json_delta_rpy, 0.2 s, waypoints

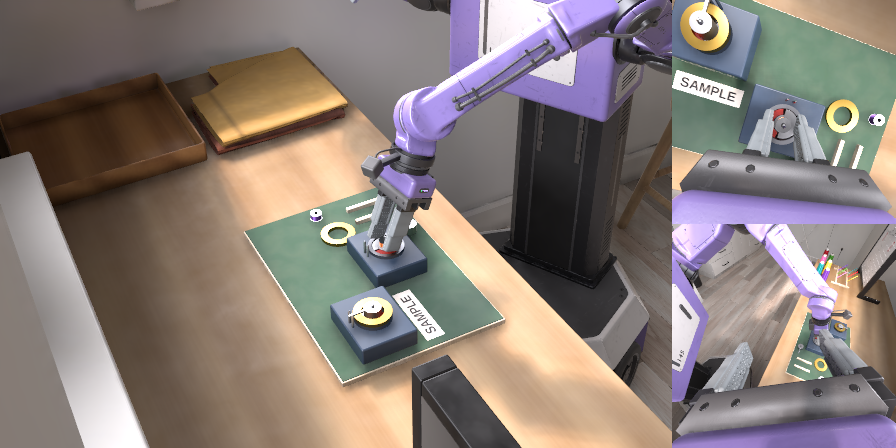R 383 -154 343, 18 84 -51, 95 -2 30, 94. L 620 23 62, 37 -13 -92, -34 -94 -1, 30. Camera 1571 716 1025, -60 -50 -62, -60 80 -6

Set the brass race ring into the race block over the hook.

{"right": {"position": {"x": -0.1, "y": 0.2, "z": 0.1}}, "left": {"position": {"x": 0.1, "y": -1.0, "z": 8.4}, "rotation": {"roll": 0.0, "pitch": 0.0, "yaw": -1.3}}}
